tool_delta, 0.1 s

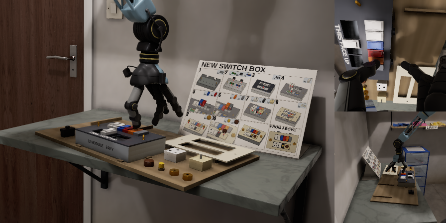R -53 278 1210, -1 100 -2, 67 2 75, 56, tips 0 -39 176, 30 124 157, 0 40 178, -30 125 157. Camera 374, 1 20 98, 100 -4 0

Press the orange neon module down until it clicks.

R494497488497500513520t500486501i500500500m500506500r500500500
